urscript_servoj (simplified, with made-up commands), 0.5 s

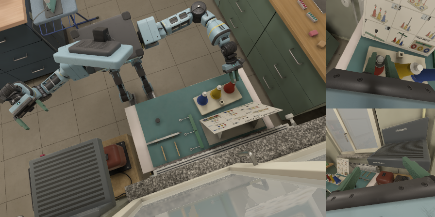R joints 41 65 53 121 -78 70 0, 418 -440 1218, 88 47 -7, 47 -88 -2, 110. L joints 95 101 -68 93 -81 39 -6, 498 662 928, 73 5 -69, 6 -100 0, 23. Torso joints 335. Base. Camera 858 123 2037, -30 4 -95, 35 94 -7
right: servoj([0.7192, 1.1278, 0.9325, 2.1142, -1.3674, 1.2215, -0.0011])
right: rq_move(0)
left: servoj([1.6513, 1.7705, -1.1822, 1.6287, -1.4087, 0.6737, -0.1098])
left: rq_move(203)
set_torso([0.335])
set_base([0.000, 0.000, 0.0000])

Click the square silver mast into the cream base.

right: servoj([0.7191, 1.1262, 0.9344, 2.1136, -1.3667, 1.2234, -0.0023])
left: servoj([1.6546, 1.7911, -1.1305, 1.6684, -1.4404, 0.7248, -0.0395])
left: rq_move(173)
set_base([0.000, 0.000, -0.0002])
